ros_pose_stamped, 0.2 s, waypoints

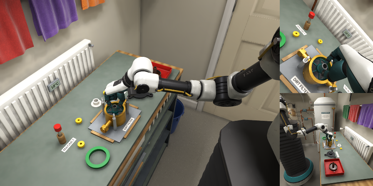R 470 -385 109, 3 2 -100, 100 -9 3, 6, tips 15 32 124, 15 61 125, 7 45 63, -10 42 56, -22 42 51. Base. Camera 336 234 756, 3 -74 -67, -100 -6 2
pose: {position: {x: 0.4702, y: -0.3850, z: 0.1089}, orientation: {x: 0.739, y: 0.673, z: 0.018, w: 0.006}}
gripper: {position: 0.0062}
thumb: {thumb_x: 0.0152, thumb_y: 0.0319, thumb_z: 0.1241}
index: {index_x: 0.0155, index_y: 0.0608, index_z: 0.1253}
middle: {middle_x: 0.0067, middle_y: 0.0453, middle_z: 0.0630}
ring: {ring_x: -0.0104, ring_y: 0.0425, ring_z: 0.0558}
little: {little_x: -0.0220, little_y: 0.0415, little_z: 0.0507}
base: {forward: 0.0000, left: 0.0000, turn_left: 0.000}

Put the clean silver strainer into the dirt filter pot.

pose: {position: {x: 0.4700, y: -0.3852, z: 0.0954}, orientation: {x: 0.739, y: 0.673, z: 0.018, w: 0.006}}
gripper: {position: 0.0000}
thumb: {thumb_x: 0.0162, thumb_y: 0.0454, thumb_z: 0.1201}
index: {index_x: 0.0174, index_y: 0.0476, index_z: 0.1210}
middle: {middle_x: 0.0066, middle_y: 0.0454, middle_z: 0.0630}
ring: {ring_x: -0.0102, ring_y: 0.0424, ring_z: 0.0558}
little: {little_x: -0.0215, little_y: 0.0413, little_z: 0.0510}
base: {forward: 0.0000, left: -0.0002, turn_left: 0.000}
